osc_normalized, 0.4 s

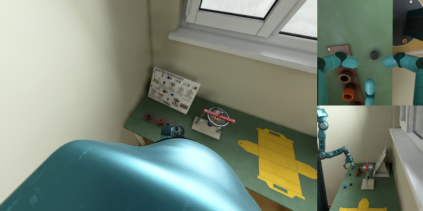R 326 37 98, 0 -1 -100, -84 54 0, 47, tips 0 -31 136, 27 16 137, -27 16 136. Base. Camera 89 34 875, 46 26 -85, 50 -87 0

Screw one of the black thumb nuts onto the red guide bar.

[-0.053, 0.095, -0.178, -0.006, -0.006, 0.020, 0.37, 0.000, 0.000, 0.000, 0.000, 0.000, 0.000, 0.000, 0.000, 0.000, 0.000, 0.000, 0.000]
